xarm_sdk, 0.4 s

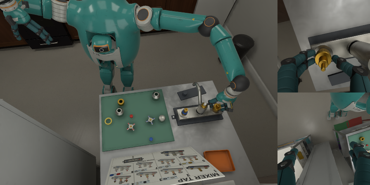R 289 -247 389, 0 0 -100, 0 100 0, 126, tips 0 -75 146, 12 74 147, -12 74 147. L 369 683 73, 0 1 -100, 1 -100 -1, 40, tips 0 29 145, 12 -28 147, -12 -28 147. Base. Camera 795 306 877, -50 -7 -86, -13 99 -1
right.set_servo_cartesian([288.9, -247.0, 388.6, 179.9, -0.1, 180.0])
right.set_gripper_position(850)
right.move_thumb(0.0, -74.9, 145.6)
right.move_index(11.5, 73.6, 146.7)
right.move_middle(-11.5, 73.7, 146.7)
left.set_servo_cartesian([369.4, 683.4, 72.7, -179.7, 0.0, 0.3])
left.set_gripper_position(272)
left.move_thumb(0.0, 29.1, 145.0)
left.move_index(11.5, -28.5, 146.5)
left.move_middle(-11.5, -28.3, 146.7)
base.move(0.0, 0.0, 0.0)

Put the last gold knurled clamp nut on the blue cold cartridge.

right.set_servo_cartesian([288.8, -246.9, 388.8, 179.9, -0.1, 180.0])
left.set_servo_cartesian([369.5, 682.8, 80.1, -179.7, 0.0, 0.3])
left.set_gripper_position(308)
left.move_thumb(0.0, 32.1, 145.0)
left.move_index(11.5, -31.1, 146.5)
left.move_middle(-11.5, -30.6, 146.7)
base.move(0.1, 0.0, 0.0)
